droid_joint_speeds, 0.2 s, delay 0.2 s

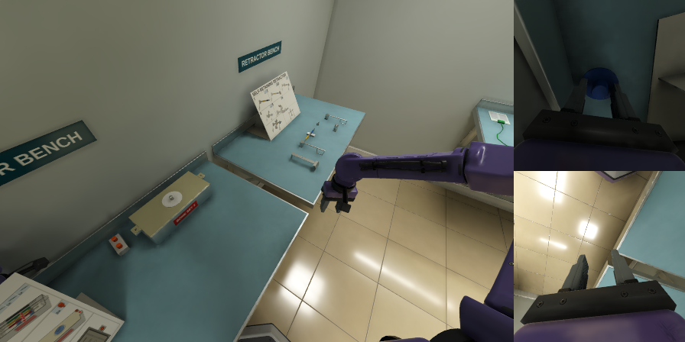R joints 131 45 24 105 -50 -62 59, 488 -306 952, 0 0 -100, 13 99 0, 44. L joints 119 41 -38 84 32 -34 65, 302 661 838, -6 7 -100, -79 -61 0, 44. Torso joints 820. Base. Camera 130 -7 1538, 69 -6 -72, -9 -100 0

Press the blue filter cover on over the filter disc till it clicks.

[0.00, 0.00, 0.00, 0.00, 0.00, 0.00, 0.00, 0.53, 0.00, 0.00, 0.00, 0.00, 0.00, 0.00, 0.00, 1.00, 0.000, 0.000, 0.000, 0.00]
